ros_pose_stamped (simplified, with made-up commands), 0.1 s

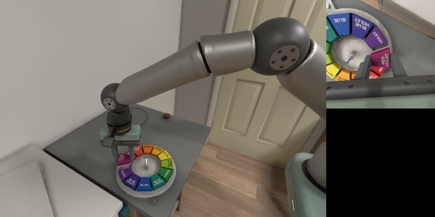R 641 244 881, 0 0 -100, 87 49 0, 39. Base. Camera 353 525 1302, 40 -76 -51, -88 -48 3
pose: {position: {x: 0.6412, y: 0.2440, z: 0.8810}, orientation: {x: -0.503, y: -0.864, z: 0.001, w: 0.001}}
gripper: {position: 0.0392}
base: {forward: 0.0000, left: 0.0000, turn_left: 0.000}

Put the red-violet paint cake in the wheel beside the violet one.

pose: {position: {x: 0.6412, y: 0.2440, z: 0.8750}, orientation: {x: -0.502, y: -0.865, z: 0.001, w: 0.001}}
gripper: {position: 0.0362}
base: {forward: -0.0001, left: 0.0000, turn_left: 0.000}
